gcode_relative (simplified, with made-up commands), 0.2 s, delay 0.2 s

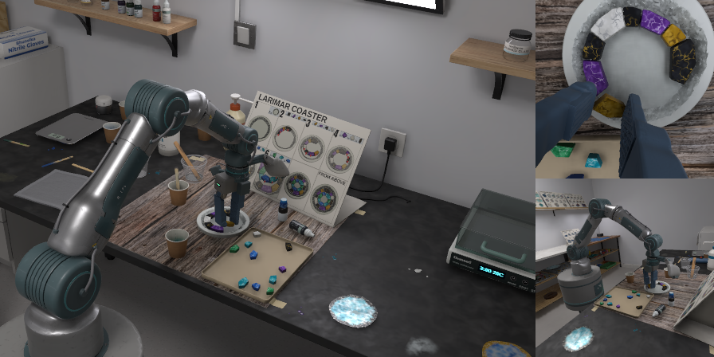R 613 -195 36, -6 4 -100, 80 -60 -7, 29. Base. Camera -878 -606 1034, 85 18 -49, 24 -97 5

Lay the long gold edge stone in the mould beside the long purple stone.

G91 G1 X0.6 Y0.2 Z-1.5 A0.0 B0.0 C0.0 S26.6
